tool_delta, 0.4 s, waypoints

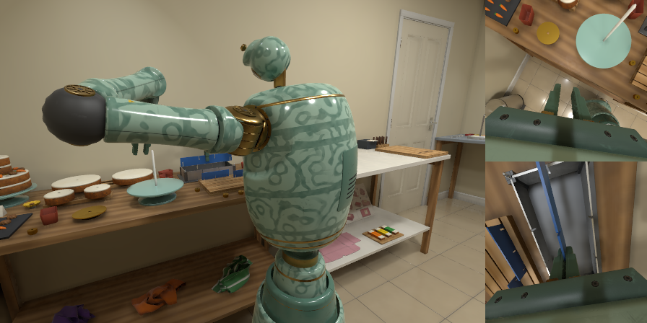R -215 273 1283, 1 100 -2, -42 2 91, 3. L -323 115 696, -33 92 23, 75 10 66, 22. Base. Camera 1222, -1 22 97, 100 3 0

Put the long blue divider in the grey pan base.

R500500516500500500497 L500500500 B500500500
